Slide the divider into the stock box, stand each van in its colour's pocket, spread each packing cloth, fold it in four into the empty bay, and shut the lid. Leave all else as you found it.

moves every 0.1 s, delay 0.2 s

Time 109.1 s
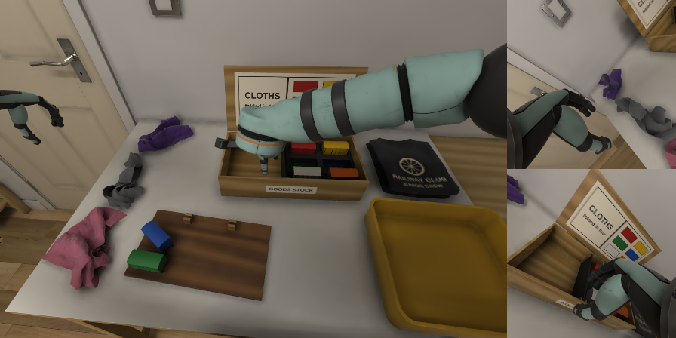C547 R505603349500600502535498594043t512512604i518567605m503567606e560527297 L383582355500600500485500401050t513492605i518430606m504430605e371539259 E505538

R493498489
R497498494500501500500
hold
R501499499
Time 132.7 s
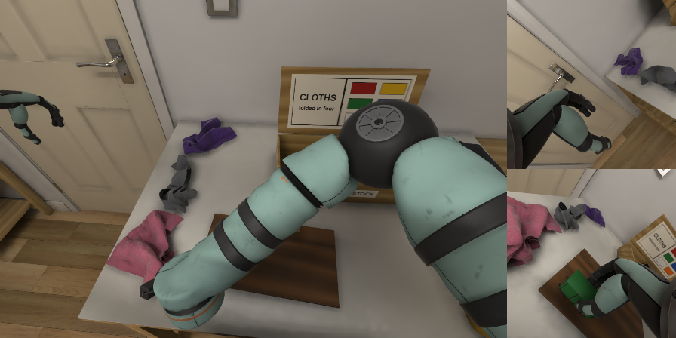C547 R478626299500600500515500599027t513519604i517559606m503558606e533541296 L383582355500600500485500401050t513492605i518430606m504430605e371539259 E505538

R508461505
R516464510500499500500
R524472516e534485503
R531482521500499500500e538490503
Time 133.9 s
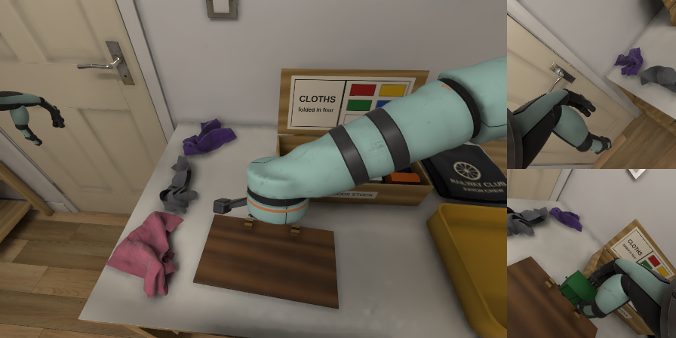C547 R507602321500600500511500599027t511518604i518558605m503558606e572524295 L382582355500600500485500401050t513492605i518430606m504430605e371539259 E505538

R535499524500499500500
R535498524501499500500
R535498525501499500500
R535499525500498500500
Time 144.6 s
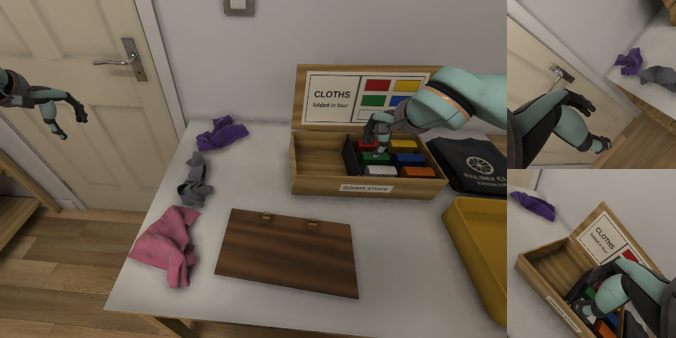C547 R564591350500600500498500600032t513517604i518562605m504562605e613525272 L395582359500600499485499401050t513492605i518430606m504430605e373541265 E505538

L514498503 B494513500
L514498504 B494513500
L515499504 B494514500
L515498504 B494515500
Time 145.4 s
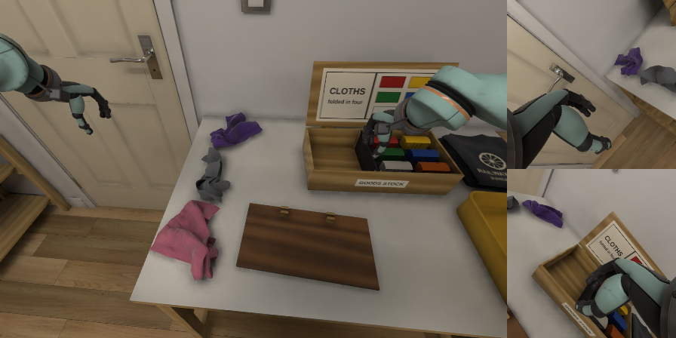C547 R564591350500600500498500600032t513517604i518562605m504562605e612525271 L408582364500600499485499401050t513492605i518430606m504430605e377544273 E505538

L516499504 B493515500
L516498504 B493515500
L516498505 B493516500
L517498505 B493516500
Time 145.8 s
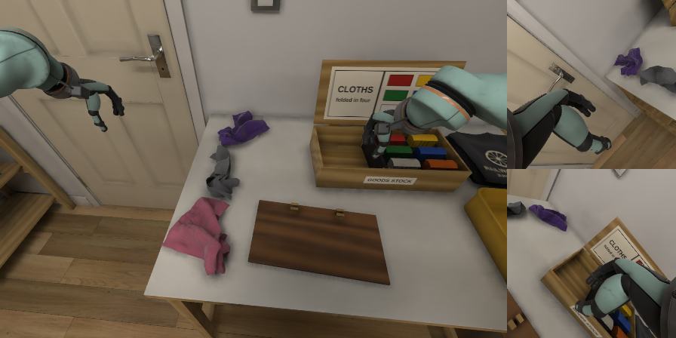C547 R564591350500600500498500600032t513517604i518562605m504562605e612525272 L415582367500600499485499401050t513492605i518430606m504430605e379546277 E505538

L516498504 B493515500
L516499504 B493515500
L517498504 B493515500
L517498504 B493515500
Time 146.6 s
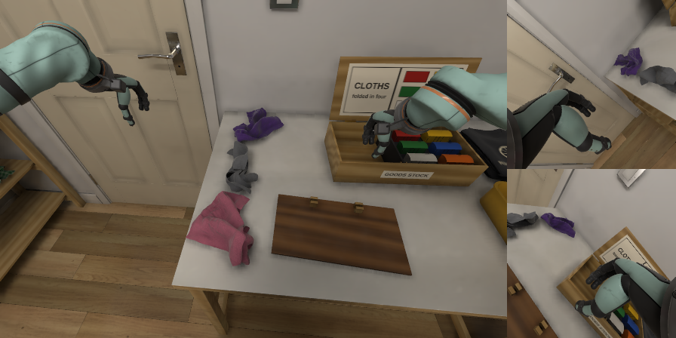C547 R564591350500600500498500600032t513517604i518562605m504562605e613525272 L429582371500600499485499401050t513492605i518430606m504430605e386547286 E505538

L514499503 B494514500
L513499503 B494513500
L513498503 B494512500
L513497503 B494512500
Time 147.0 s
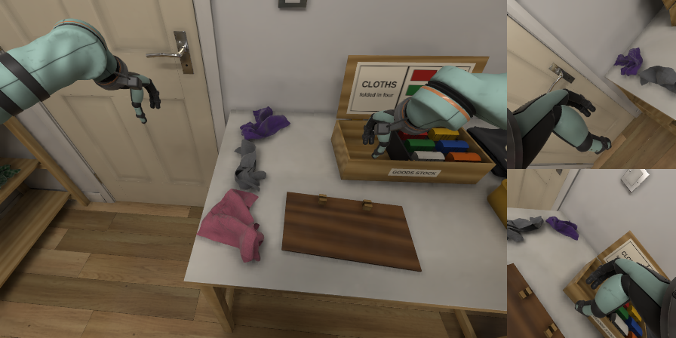C547 R564591350500600500498500600032t513517604i518562605m504562605e612525272 L435582374500600499485499401050t513492605i518430606m504430605e390548289 E505538

L513498503 B495512500
L512499503 B495511500
L511499503 B495510500
L511498502 B495510500
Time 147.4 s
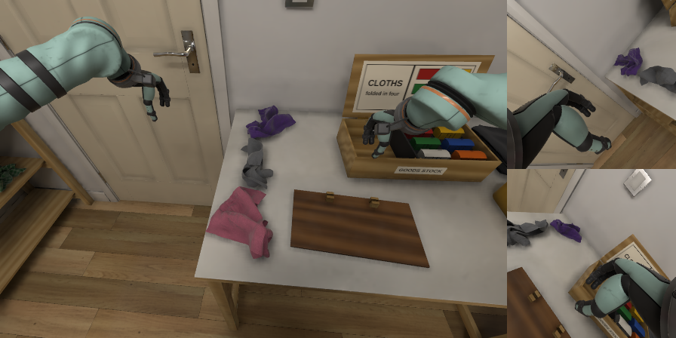C547 R564590350500600500498500600032t513517604i518562605m504562605e612525272 L441582376500600499485499401050t513492605i518430606m504430605e394549293 E505538

L510498502 B496509500
L509498502 B496509500
L509499502 B497508500
L507499501 B497507500
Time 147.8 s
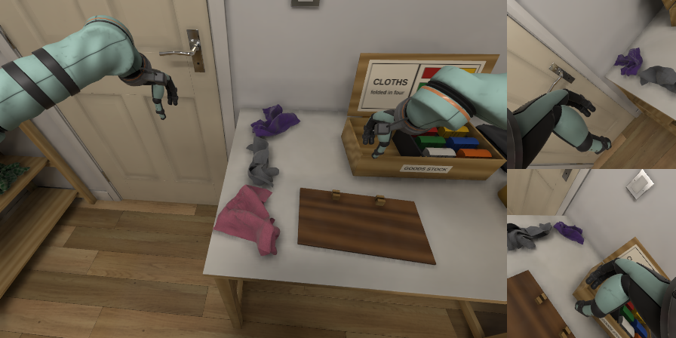C547 R564590350500600500498500600032t513517604i518562605m504562605e612525272 L445582377500600500485500401050t513492605i518430606m504430605e397549295 E505538

L506498501 B497506500
L507497500 B497506500
L506497500 B498505500
L504498500 B498504500
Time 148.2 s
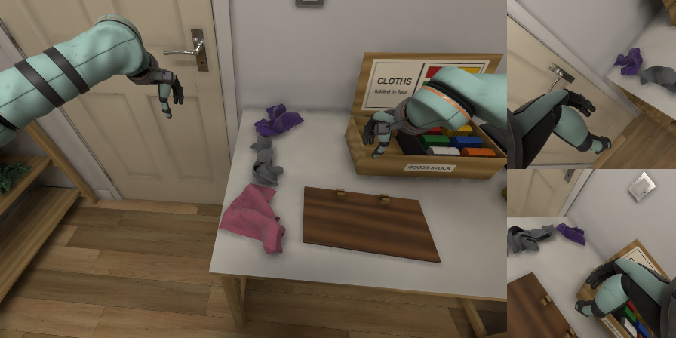C547 R564591350500600500498500600032t513517604i518562605m504562605e612525271 L449582378500600499485499401050t513492605i518430606m504430605e399549297 E505538

L503499500 B498503500
L503499500 B499503500
hold
L501499499
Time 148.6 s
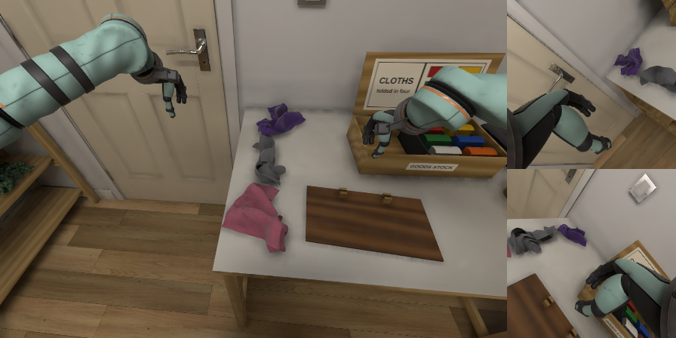C547 R564591350500600500498500600032t513517604i518562605m504562605e612525272 L450582379500600500485500401050t513492605i518430606m504430605e401549298 E505538

B499501500
L501498499
hold
hold
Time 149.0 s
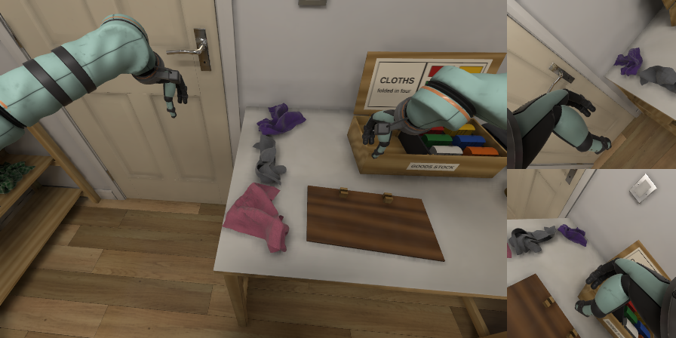C547 R564591350500600500498500600032t513517604i518562605m504562605e611525271 L450582379500600499485499401050t513492605i518430606m504430605e401549298 E505538

hold
hold
R499499499500500501500
R495499497499501503500
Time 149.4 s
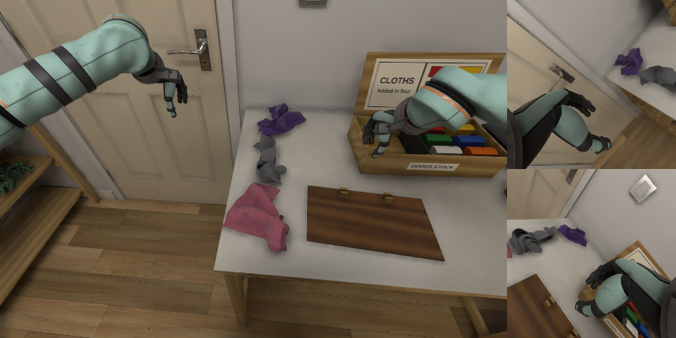C547 R564591350500600500498500600032t513517604i518562605m504562605e612525271 L450582379500600500485500401050t513492605i518430606m504430605e401549298 E505538

R490500496497503507500
R485501495495505511500e497503505
R479501495494506516500e495501506
R473500494492508520500e495504507
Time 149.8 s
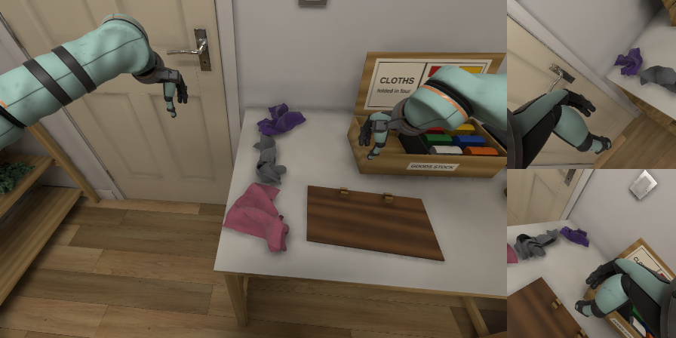C547 R561591349492600497501503600032t513517604i518562605m504562605e612526272 L450582379500600500485500401050t513492605i518430606m504430605e401549298 E505538

R468498493489510523500e495506508
R463494493487512527500e495508509
R460490494485515531500e495508510
R458487495482517533500e494510510
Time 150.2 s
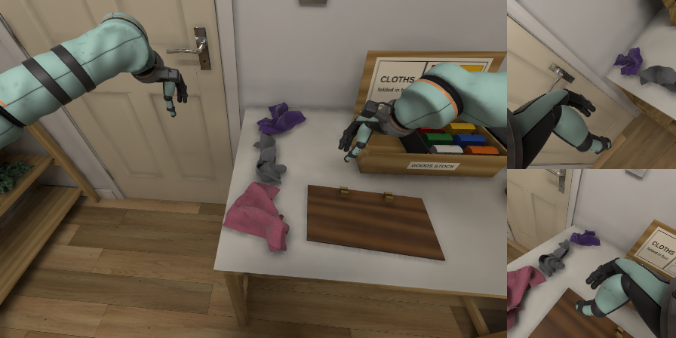C547 R547591346460590486511520597032t513517604i518562605m504562605e610527274 L450581379500600500485500401050t513492605i518430606m504430605e401549298 E505538

R457482498480520536500e493511511
R457476502477522538500e492510511
R460471507473523540500e492512511
R465468511471525541500e492514511
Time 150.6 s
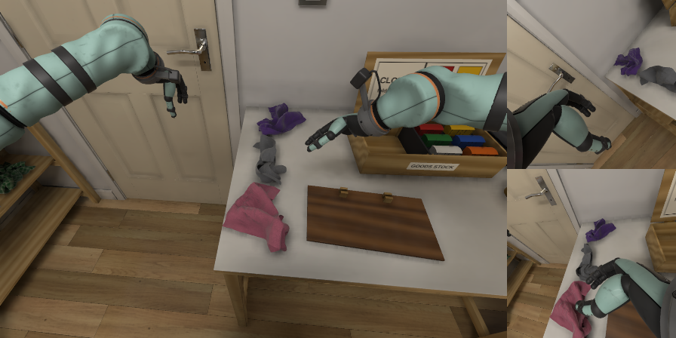C547 R526583345416552483518555582032t513517604i518562605m504562605e607530278 L450582379500600500485500401050t513492605i518430606m504430605e401549298 E505538

R472468516467527542500e492516511
R478468522464527542500e491517511
R486472527461528542500e491519511
R493479530458528543500e491518510
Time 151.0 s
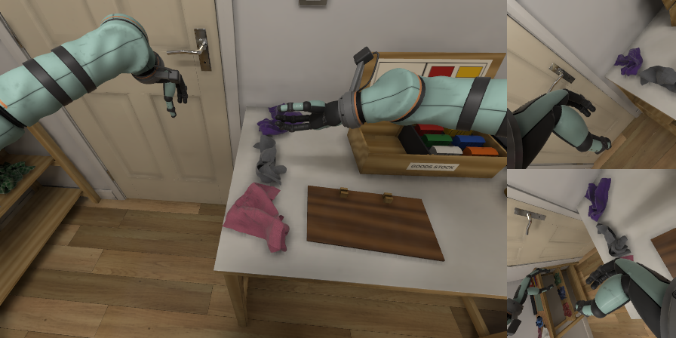C547 R510566354403483517490593535032t513517604i518562605m504562605e603536283 L450582379500600500485500401050t513492605i518430606m504430605e401549298 E505538

R500487531456527542500e490517510
R504496530453526541500e490517509
R506506526452525540500
R507514522451524538500
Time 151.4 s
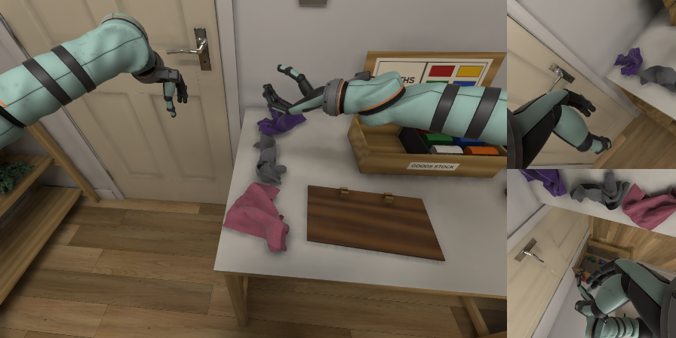C547 R510560370443464573436576488032t513517604i518562605m504562605e599543287 L450581379500600500485500401050t513492605i518430606m504430605e401549298 E505538

R506522517451522537500
R502528509451520536500e489517507
R498530502451518534500e489515506
R497532496452517530500e490513505
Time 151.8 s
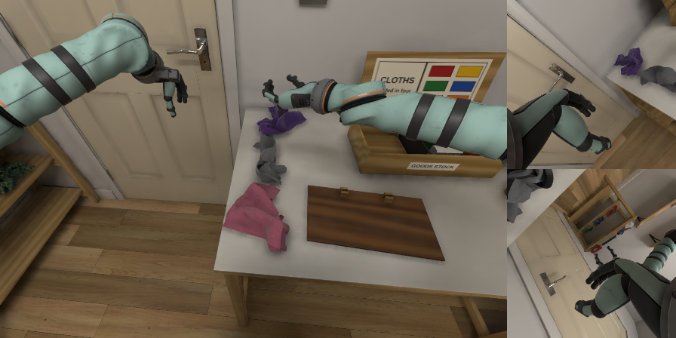C547 R513569379480504598405521479032t513517604i518562605m504562605e596548289 L450581379500600500485500401050t513492605i518430606m504430605e401549298 E505538

R499538491452518523500e489511505
R501540485454518513500e489508505
R502536479458516507500e490505505
R502530475462515504500e491505504
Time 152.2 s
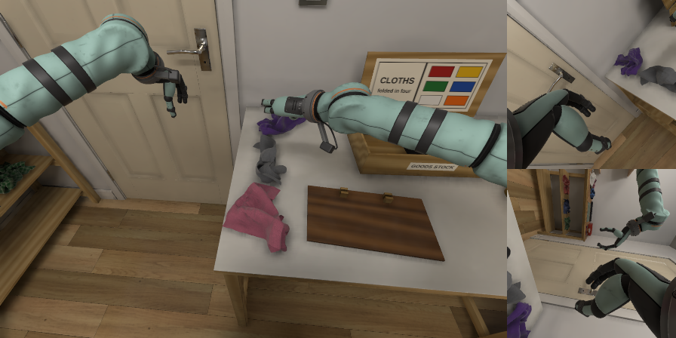C547 R513588377492566574404476511032t513517604i518562605m504562605e592555291 L450582379500600500485500401050t513492605i518430606m504430605e401549298 E505538

R501523474467512502500e491505503
R500518474471509501500e491505503
R501513477476508500500e493505503
R500509480481506500500e494505503
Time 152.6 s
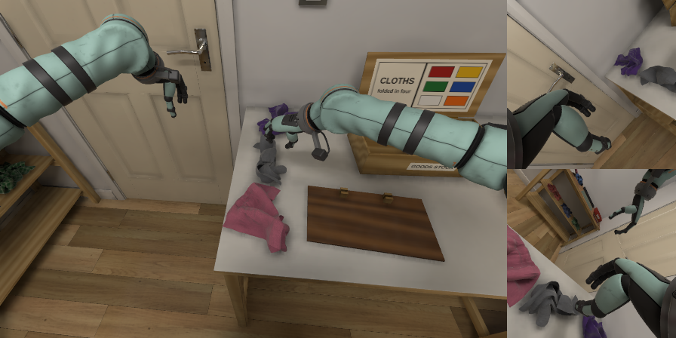C547 R514602365498596529410486542032t513517604i518562605m504562605e589557293 L450582379500600500485500401050t513492605i518430606m504430605e401549298 E505538

R500506484486504500500e495503502
R500503489491503500500e496502501
R500500494495501500500e496502501
Re496502501
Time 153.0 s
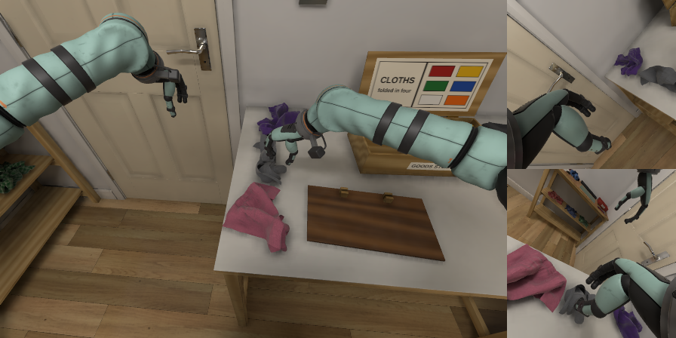C547 R514606356500600503414498552032t513517604i518562605m504562605e587558293 L450582379500600500485500401050t513492605i518430606m504430605e401549298 E505538

hold
hold
R501499498
R500499498i500499500 L502499497t500496500i500503500m500504500
R500501499500499500500t500505500i500496500m500499500 L505502492t500495500i500509500m500505501
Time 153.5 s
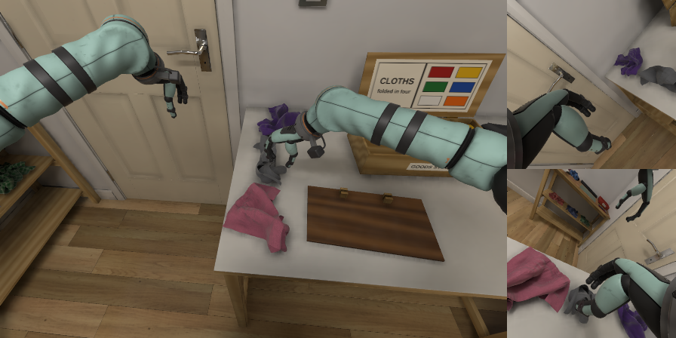C547 R514607356500600500415500552032t513517604i518562605m504562605e587559294 L450582379500600500485500401050t513492605i518430606m504430605e401549298 E505538

R499503499500497500500t500502500i500498500m500498500 L509507485500499500500t500495500i500509500m500505500
R498506499500496500500t500504500i500497500 L514513477t500495500i500505500m500505500
R498509499500495500500t500499500i500501500 L518517471500499500500t500496500i500503500m500505500
R498510499501493500500t500499500 L521519468500498500500t500496500
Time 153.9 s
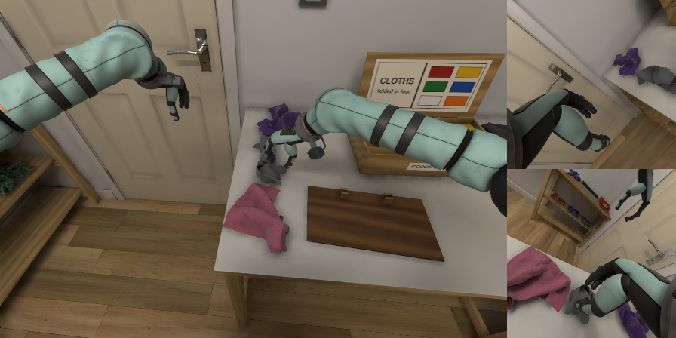C547 R514609356500600500413500550028t513520604i518559606m504561605e586560294 L453585375500600500486500401039t513488605i518438606m504435605e399550297 E505538

R497511499501493500500i500501500 L522520467500498500500t500500499m499500500
R497511499500493500500 L522521467499498500500t500495499i499504499m500502499
R497511500500493500500 L522520467t500498500i500500499m500501500
R497511500500494500500 L522520467500499500500
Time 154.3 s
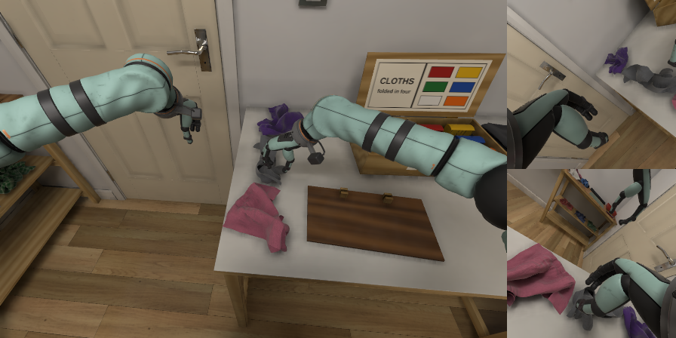C547 R512613356500600500409500542028t513519604i518560606m504560605e584564294 L461593363500600500488500401033t513484605i518439606m504439605e397553296 E505538

R498511500500494499500 L521521467500498500500i500498500
R498512499501493500500 L521521467499498500500
R496514499501494500500 L522521468499498500500
R497515500500495500500 L521525470500498500500
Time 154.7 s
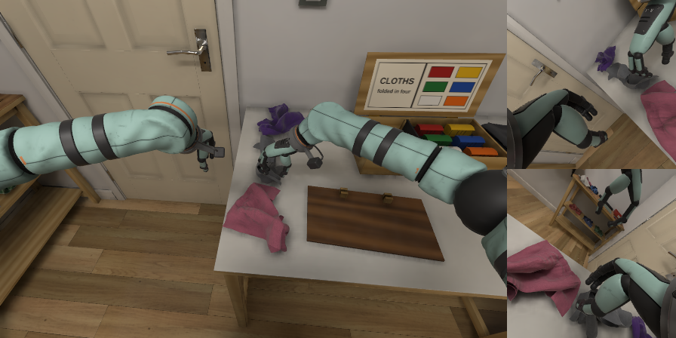C547 R511619357500600500405501532028t513519604i518560606m504560605e579568295 L471603349500600500491500400030t513482604i518440605m504439605e399557296 E505538

R497515499500496500500 L518529475
R497515499 L513532483
R498513499 L509533489
R497511499 L506530494
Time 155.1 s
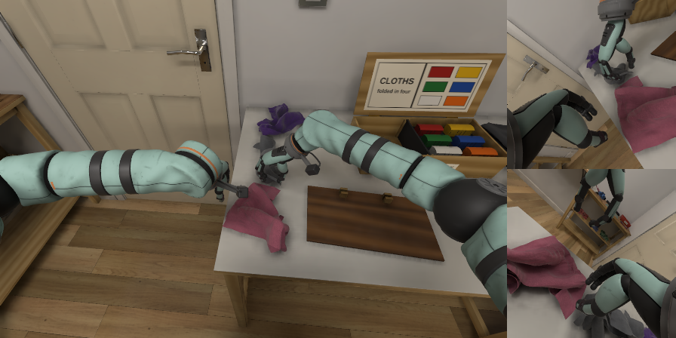C547 R509627357500600500403500524028t513519604i518560606m504560605e574574294 L480617335500600500493500400031t513482605i518439605m504439605e406568299 E505538

R498509499 L504526497
R499507499 L503520498
R500505499 L502515499
R499502498 L501509499
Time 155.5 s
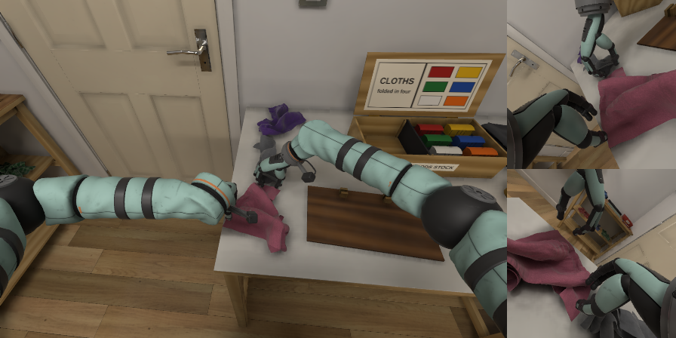C547 R508632357500600500403500524028t513519604i518560606m504560605e572576294 L483629333500600500493500400031t513482605i518439605m504439605e408574298 E505538

R499500498 L500504499
R500499499
L501499499
hold
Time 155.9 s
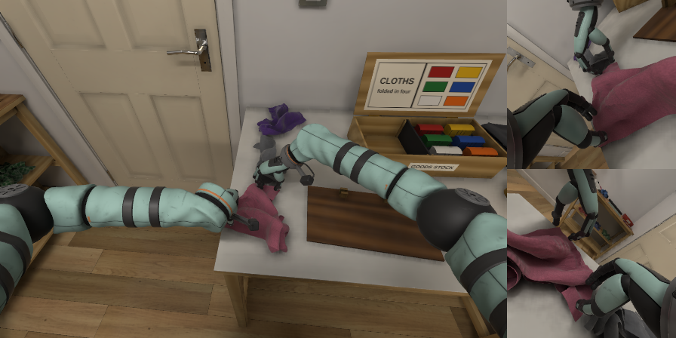C547 R508634357500600500403500524028t513519604i518560606m504560605e571577294 L483634333500600500493500400031t513482605i518439605m504439605e409578297 E505538

hold
L500498499
hold
R500498498 L499498499
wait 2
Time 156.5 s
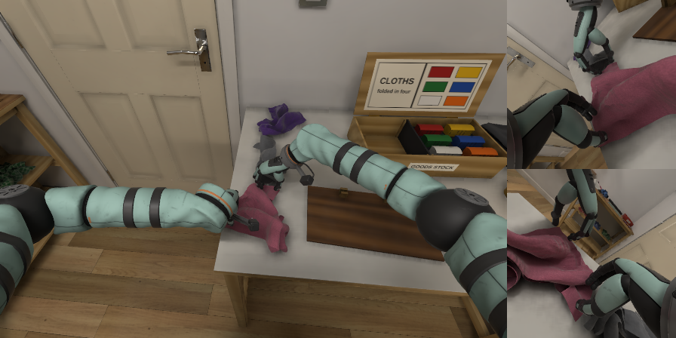C547 R508635357500600500403500524028t513519604i518560606m504560605e570577294 L483635333500600500493500400031t513482605i518439605m504439605e409578297 E505538

R501500499 L500501499500499500500
R502503500 L500503499e502500502
R502504500 L500504499
R502504500 L501504500
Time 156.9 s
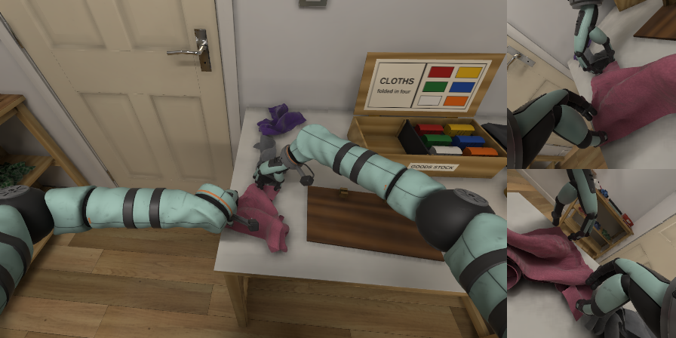C547 R508635357500600500403500524028t513519604i518560606m504560605e570578294 L483635333500600500494500400031t513482605i518439605m504439605e409578297 E505538

R502503500 L501503500
R502502499 L500502499
hold
hold
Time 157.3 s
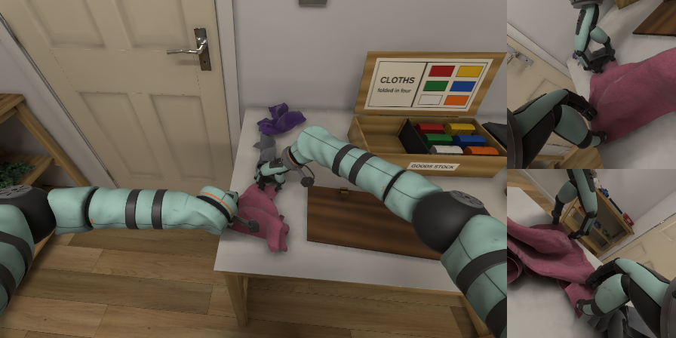C547 R509637358500600500403500524028t513519604i518560606m504560605e569579293 L483637333500600500494500400031t513482605i518439605m504439605e409578297 E505538

L501499499
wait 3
L500499499
R501500499 L500500499
L500501499
R500500498 L500501499
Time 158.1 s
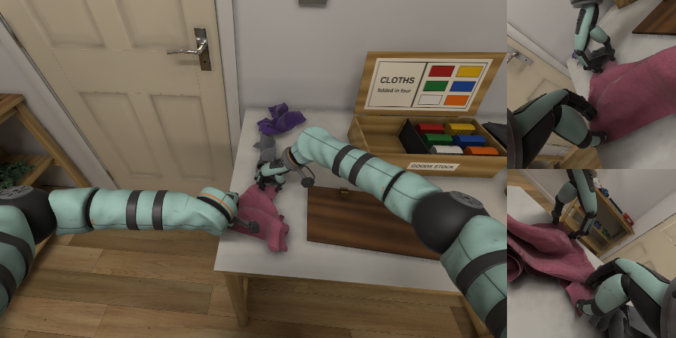C547 R509637358500600500403500524028t513519604i518560606m504560605e569579293 L483638333500600500494500400031t513482605i518439605m504439605e409579297 E505538

R500501498 L500501499
R500501498 L500501498
R500500499
hold
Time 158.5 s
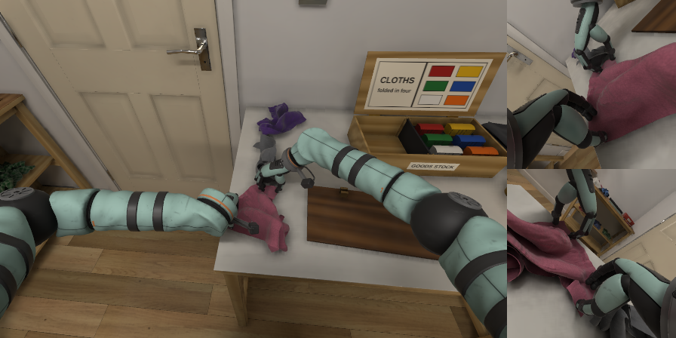C547 R509638358500600500403500524028t513519604i518560606m504560605e569579293 L483639333500600500494500400031t513482605i518439605m504439605e409579297 E505538

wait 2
Rt500503500i500496500m500498500 Lt500497500i500502500m500503500
R501500498t500505500i500494500m500495500 L501500499t500495500i500504500m500505500
R501501498 Lt500495500i500504500m500505500
R501502498t500505500i500494500m500495500 L500501499t500495500i500504500m500505500
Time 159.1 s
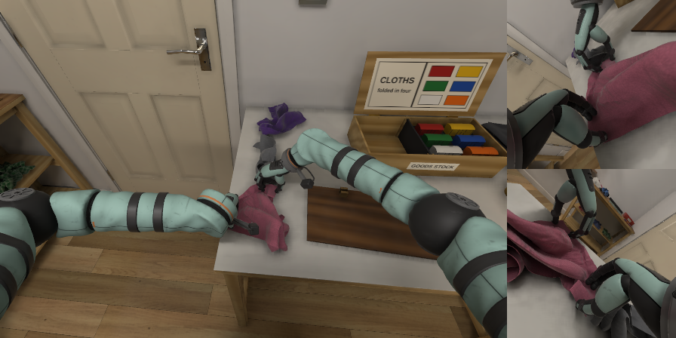C547 R509639358500600500403500524027t513519604i518559606m504559605e568579293 L483639333500600500494500400030t513482605i518440605m504440605e409580296 E505538

Rt500504500i500494500m500495500 L500501500t500495500i500504500m500505500
R501502499t500504500i500494500 Li500504500m500505500
Rt500504500i500493499m500495500 Lt500495500i500504500m500505500
Rt500504500i500493499m500495500 Lt500495500i500504500m500505500
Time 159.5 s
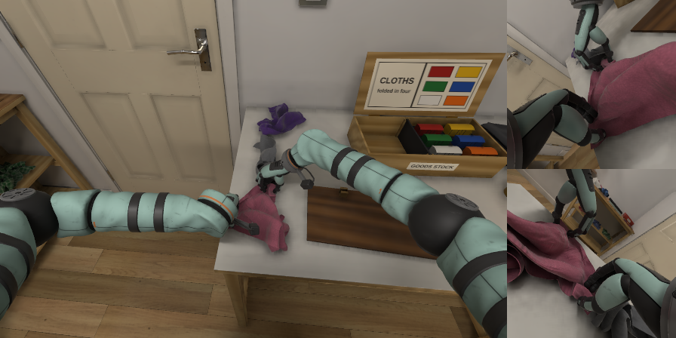C547 R509639358500600500403500524016t513525604i518553606m504553605e568580294 L483639334500600500494500400020t513478605i518445605m504446605e410580297 E505538

Rt500504500i500494500m500495500 Lt500494500i500504500m500505500
Rt500505500i500495500m500495500 Lt500494500i500504500m500505500
Rt500505500i500495500m500495500 L500500500t500493499i500505500m500506499
R502503499t500505500i500494499m500495500 Lt500493499i500505500m500506499
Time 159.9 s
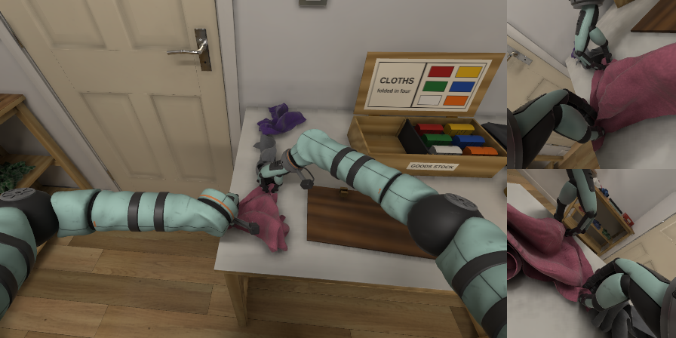C547 R509639358500600500403500524005t513529605i518546605m504548605e568580294 L483639334500600500494500400011t512474605i518449605m504451606e410580297 E505538

Rt500506500i500499500m500495500 L500501500t500493499i500505500m500506499
R502502499t499502499m500494499 Lt500494500i500506500m500505500
R501502499t499504498i499496498m500499499 Lt500494500i500506499m500505500
Rt501514495i499488496m500496498 Lt500494499i500503499
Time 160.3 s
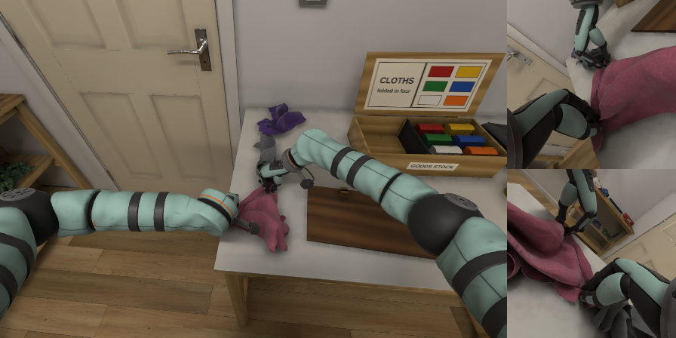C547 R509639358500600500403500524000t514532605i518544606m504543606e568580294 L483639334500600500494500400000t512468605i518453606m504457605e410580297 E505538

Rt502524490i498483492m500493496 Lt501492499m500501500
Rt503531486i497479490m500491495 Lt502486495i499510496m500503498
R501501499 Lt503477490i498517493m501506496
Lt504469485i497523489m501511494
